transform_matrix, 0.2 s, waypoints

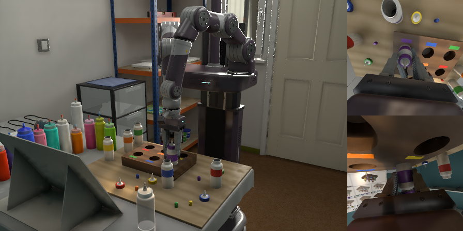R 440 83 83, 68 49 -55, -58 81 1, 40. L 446 88 127, -1 0 -100, 0 -100 0, 43. Base. Camera 1358 728 597, -78 -54 -30, -57 82 -1
right matrix: -0.449 -0.581 0.679 0.440 -0.315 0.814 0.488 0.083 -0.836 0.005 -0.549 0.083; gripper: 0.040
left matrix: 1.000 0.002 -0.006 0.446 0.002 -1.000 0.000 0.088 -0.006 0.000 -1.000 0.127; gripper: 0.043
base: 0.000 0.000 0.000

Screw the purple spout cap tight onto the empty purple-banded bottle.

right matrix: -0.449 -0.581 0.678 0.440 -0.316 0.814 0.488 0.083 -0.836 0.005 -0.549 0.083; gripper: 0.029
left matrix: 0.992 0.124 -0.007 0.445 0.124 -0.992 -0.001 0.087 -0.007 0.000 -1.000 0.128
